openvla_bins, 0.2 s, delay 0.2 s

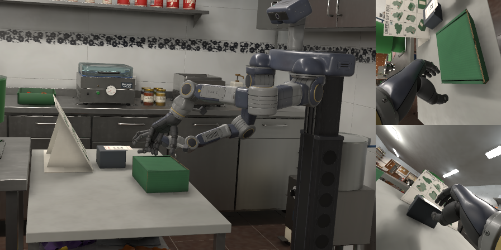R -215 95 2288, -86 49 -17, -44 -86 -27, 26, tips 15 27 124, 21 67 125, 4 67 125, -13 68 122, -27 70 110. L -87 93 1891, -13 96 -24, 75 -6 -66, 66, tips 15 -6 125, 21 -87 126, 4 -87 125, -13 -89 121, -27 -90 109. Base. Camera 544, 5 -99 -16

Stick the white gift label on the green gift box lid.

117 128 125 128 128 128 37 128 129 128 128 126 128 128 126 128 128 126 128 128 125 128 128 128 128 128 128 128 174 128 128 128 128 128 128 128 128 128 128 128 128 128 128 128 128 128 128
